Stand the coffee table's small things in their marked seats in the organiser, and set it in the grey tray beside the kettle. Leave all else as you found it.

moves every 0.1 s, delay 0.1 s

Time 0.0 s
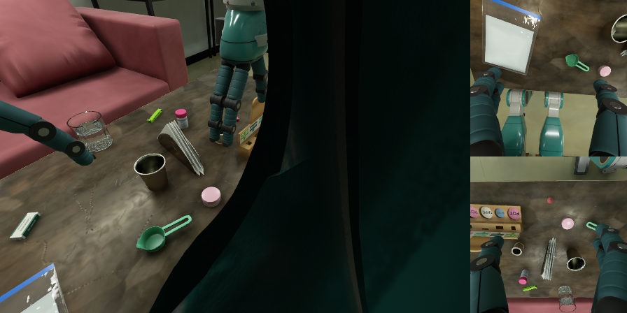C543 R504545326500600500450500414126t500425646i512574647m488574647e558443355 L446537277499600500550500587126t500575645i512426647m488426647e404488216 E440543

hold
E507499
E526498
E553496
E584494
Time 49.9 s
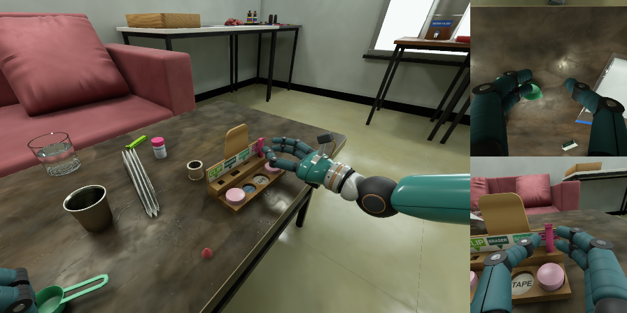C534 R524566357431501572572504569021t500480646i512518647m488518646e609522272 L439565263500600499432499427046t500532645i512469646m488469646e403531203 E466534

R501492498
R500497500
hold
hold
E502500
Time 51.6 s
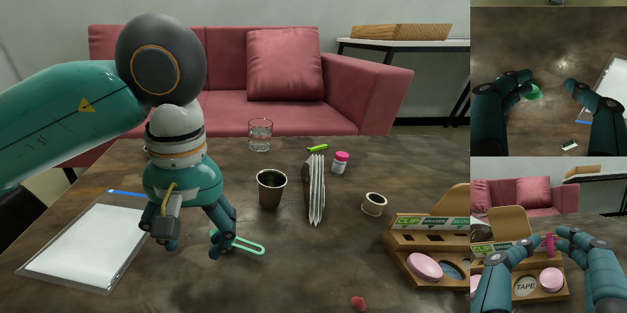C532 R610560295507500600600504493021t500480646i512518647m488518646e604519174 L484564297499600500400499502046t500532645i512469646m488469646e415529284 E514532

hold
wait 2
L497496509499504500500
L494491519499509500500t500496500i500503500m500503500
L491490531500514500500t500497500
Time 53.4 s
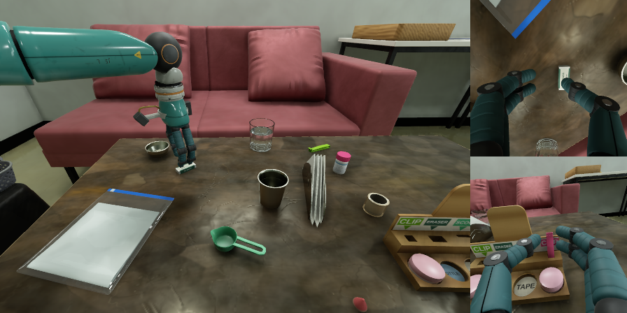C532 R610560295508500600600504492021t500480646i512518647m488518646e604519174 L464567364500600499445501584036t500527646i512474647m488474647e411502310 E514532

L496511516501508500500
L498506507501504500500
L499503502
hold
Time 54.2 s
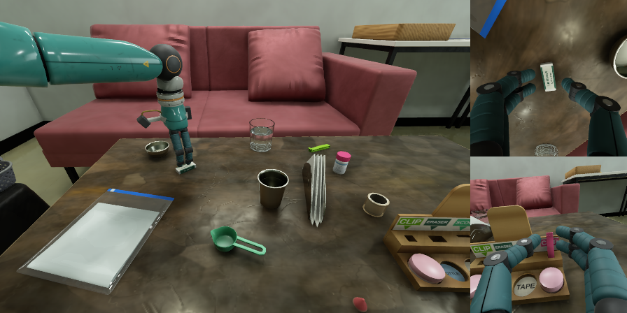C532 R610560295508500600600504492021t500480646i512518647m488518646e604519174 L462572370500600500450500587036t500527646i512474647m488474647e416502312 E514532

L499510499500487500500
L499511499500491500500
L499512500500495500500
L500511500
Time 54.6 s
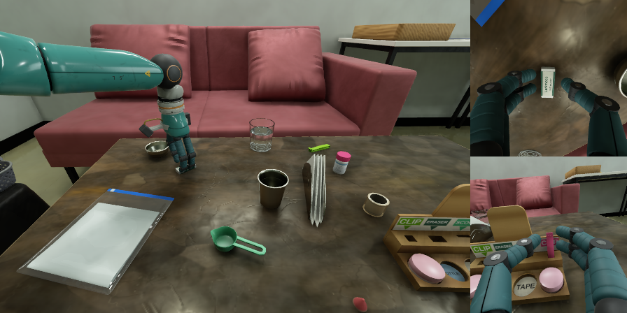C532 R610560295508500600600504492021t500480646i512518647m488518646e604519174 L461577369500600500437500577035t500527646i512474647m488474647e417505311 E514532

L500510500
hold
L500502500
Lt500495500i500505500m500505500
hold
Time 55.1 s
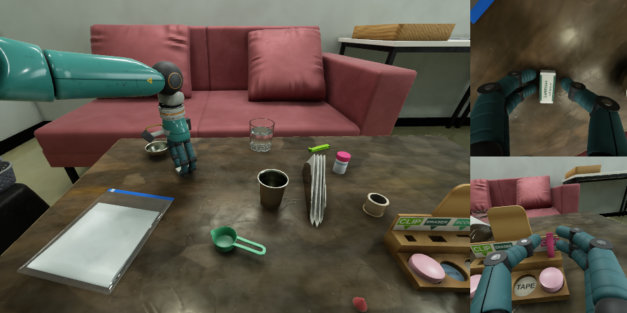C532 R610560295508500600600504492021t500480646i512518647m488518646e604519174 L461580370500600500436500577035t500527646i512474647m488474647e418506311 E514532

Lt500495500i500505500m500505500
R500500500 L500502499t500495500i500505500m500505500
Lt500495500i500505500m500505500
Lt500495500i500505500m500505500
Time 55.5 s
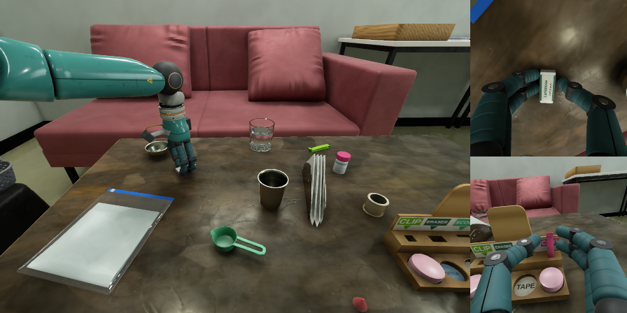C532 R610560295508500600600504492021t500480646i512518647m488518646e604519174 L461580370500600500436500577024t500521646i512480647m488480647e418506311 E514532

Lt500495500i500505500m500505500
Lt500499500i500501500m500501500
Lt500496498i500502499m500503499
Lt500493497i500504498m500505498
Lt500490496i500506497m500507497
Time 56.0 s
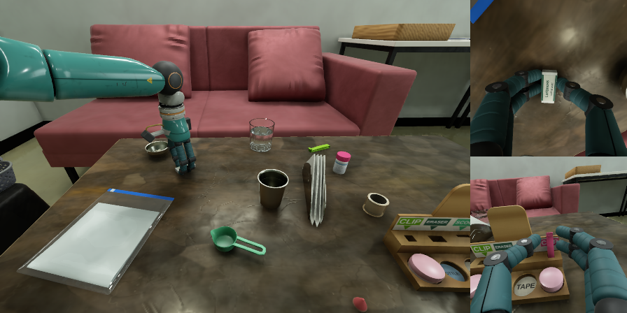C532 R610560295508500600600504492021t500480646i512518647m488518646e604519174 L461580370500600500436500577019t500519646i512483647m488483647e418506311 E514532

Lt500491497i500506498m500506498
L500498500m500506498
L500491500
L500485500
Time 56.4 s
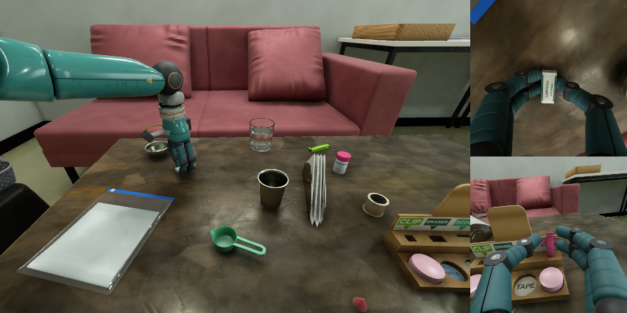C532 R610560295508500600600504492021t500480646i512518647m488518646e604519174 L461579369500600500436500577017t500518645i512483646m488483646e418506310 E514532

L499484500
L500489500
L500495500
hold
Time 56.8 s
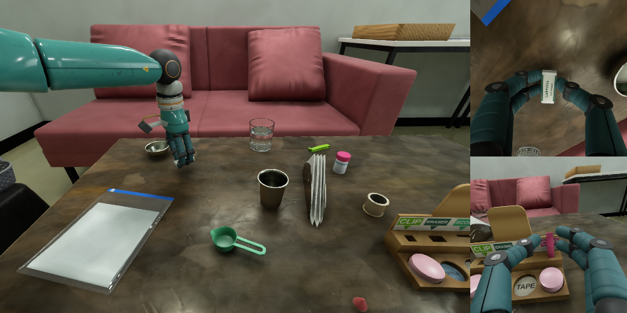C532 R610560295508500600600504492021t500480646i512518647m488518646e604519174 L461574369500600500436500577017t500518645i512483646m488483646e416504311 E514532

hold
L504490498
L511481494
L521474488
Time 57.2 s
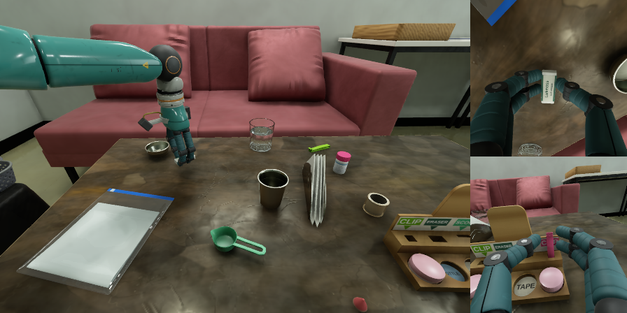C532 R610560295508500600600504492021t500480646i512518647m488518646e604519174 L463571369500600500436500577017t500518645i512483646m488483646e415503311 E514532

L531472482
L541472477
L546476474
L542479476
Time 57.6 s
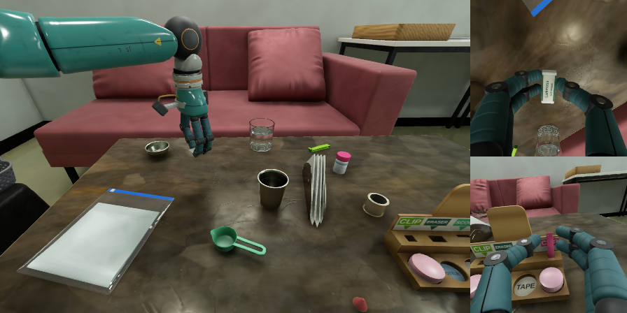C532 R610560295508500600600504492021t500480646i512518647m488518646e604519174 L477559360500600501436500577017t500518645i512483646m488483646e418502313 E514532

L536482478
L526486485
L517490490
L509495495
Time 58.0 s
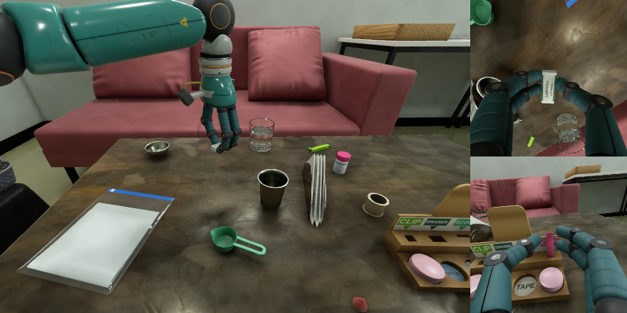C532 R610560295508500600600504492021t500480646i512518647m488518646e604519174 L491552352500600501436499577017t500518645i512483646m488483646e426502315 E514532

hold
L500500500
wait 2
B499498500
B497493500
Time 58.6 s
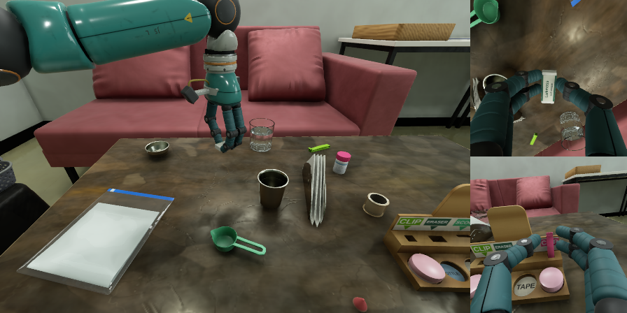C532 R610560295508500600600504492021t500480646i512518647m488518646e604519174 L493551351500600500436500577017t500518645i512483646m488483646e427502316 E514532

B495488500
B492483500
B490479500
B489475500
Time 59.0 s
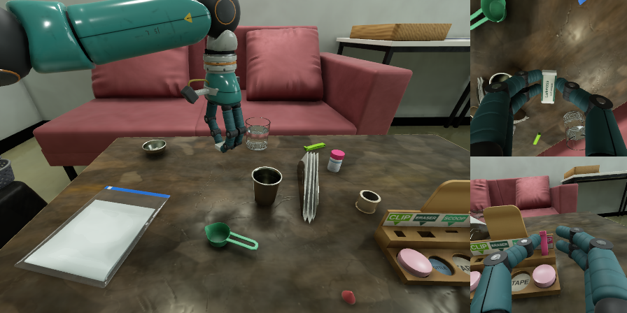C531 R610561293507500600600504493021t500480646i512518647m488518646e604520172 L492553349500600500436500576017t500518645i512483646m488483646e427503313 E514532

B488471499
B486468499
B485466500
B484465500
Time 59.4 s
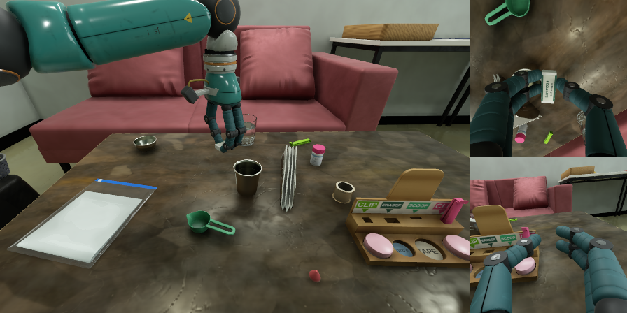C531 R611561292509501600600504491021t500480646i512518647m488518646e603520171 L494553350500600500437500577017t500518645i512483646m488483646e428503314 E514532

B483463500
B484463499
B484464499
B484465500
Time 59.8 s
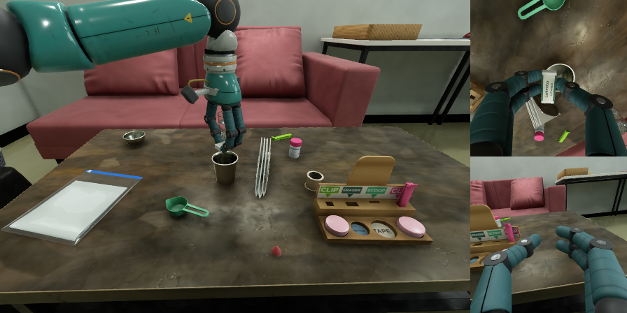C531 R610562298507500600600504493021t500480646i512518647m488518646e604521177 L492553354500600500435500576017t500518645i512483646m488483646e427503318 E514532

B485466500
B486469500
B488472499
B489475499
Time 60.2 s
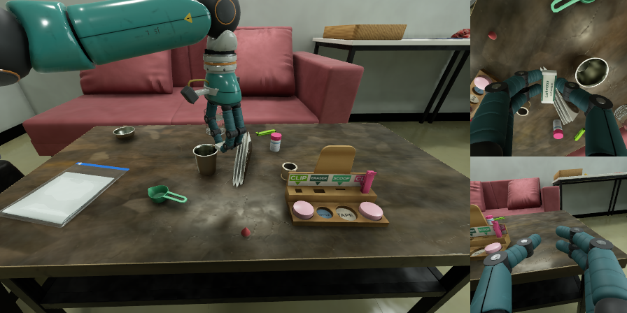C531 R613560298507500600600504493021t500480646i512518647m488518646e608519177 L495551354500600500435500576017t500518645i512483646m488483646e430501317 E514532

B491479500
B493484500
B495489500
B497494500
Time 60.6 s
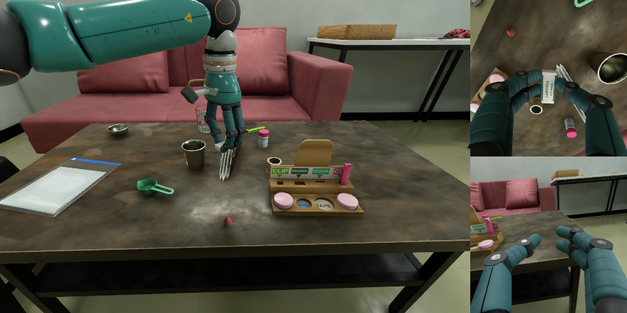C532 R611562294508500600600504492021t500480646i512518647m488518646e604521173 L493553351500600500436500577017t500518645i512483646m488483646e428504315 E514532

hold
hold
L502497497504505500500
L505494493508512501500
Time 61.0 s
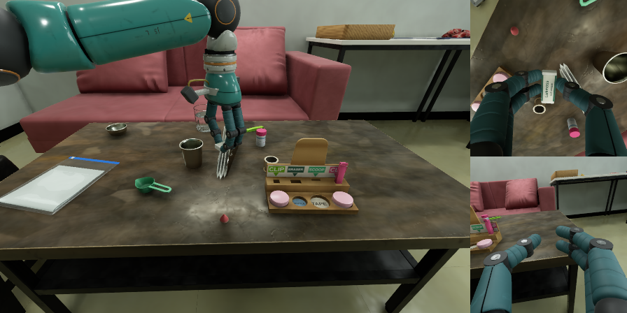C532 R610562294508500600600504492021t500480646i512518647m488518646e603521173 L492553351500600500436500577017t500518645i512483646m488483646e427504316 E514532

L509493488512518502500
L512494485516523503500
L515496482519528506500
L518498480521530508500
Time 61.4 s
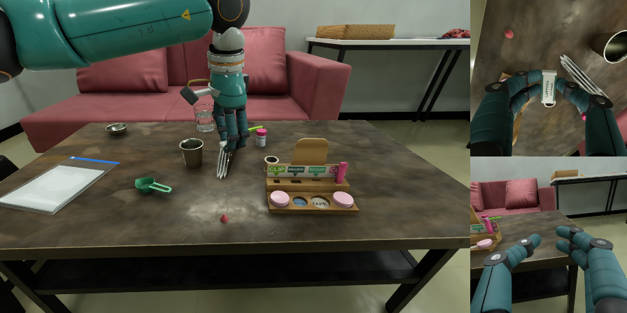C532 R610562294508500600600504492021t500480646i512518647m488518646e603521173 L496551347499598518457483589017t500518645i512483646m488483646e425503316 E514532

L519500481521530511500
L520502483522530514500e519486511
L520504486522529516500e530470519
L520506489522527519500e542462521
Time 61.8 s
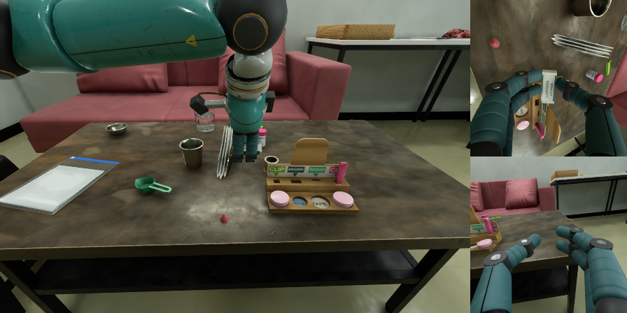C532 R610562294508500600600504492021t500480646i512518647m488518646e603521173 L504550340499587549505451587017t500518645i512483646m488483646e430501318 E514532

L520508491521525521500e556463515
L520509494522523524500e567465507
L520510498522521526500e576469497
L521511501522519527500e581474485
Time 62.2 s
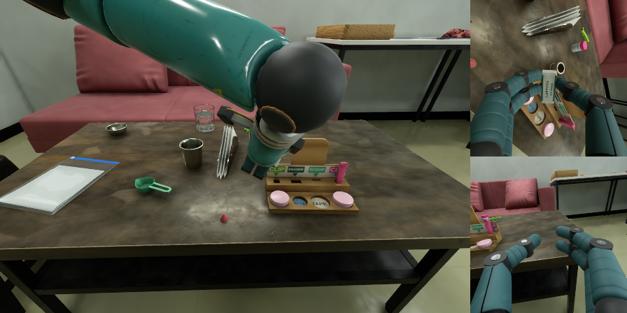C532 R610562294508500600600504492021t500480646i512518647m488518646e603521173 L514552336500565576552435556017t500518645i512483646m488483646e454485324 E514532

L521512504522516529500e582483472
L522513506523514530500e569502464
L523515508522511531500e552521461
L522517508521508531500
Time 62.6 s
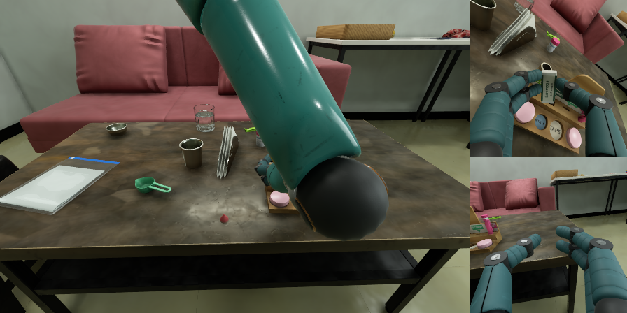C532 R610562294508500600600504492021t500480646i512518647m488518646e603521173 L524557338500535594586453517017t500518645i512483646m488483646e487479314 E514532

L519516508518506527500
L516515507515504523500
L511513505511502517500e504532477
L507511502507501511500
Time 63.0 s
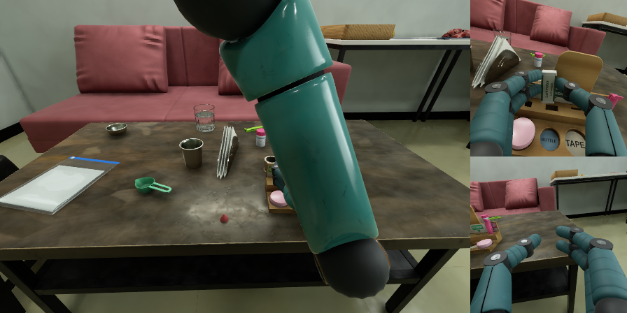C532 R610562294508500600600504492021t500480646i512518647m488518646e603521173 L533563342500507600599490501017t500518645i512483646m488483646e499494298 E514532

hold
hold
L500500500500500500500
hold
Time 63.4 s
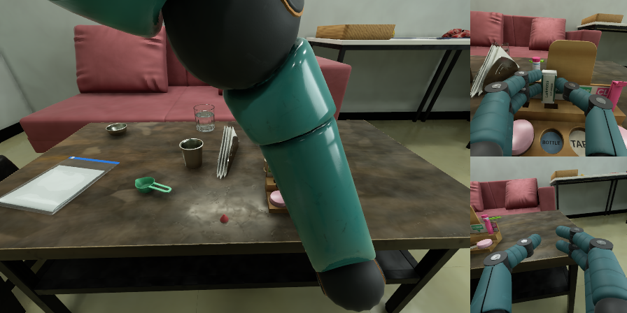C532 R610562294508500600600504492021t500480646i512518647m488518646e603521173 L534565342500500600600500500017t500518645i512483646m488483646e499500293 E514532

hold
L501502501497500502500
L503503502495501505500
L505503503494501506500
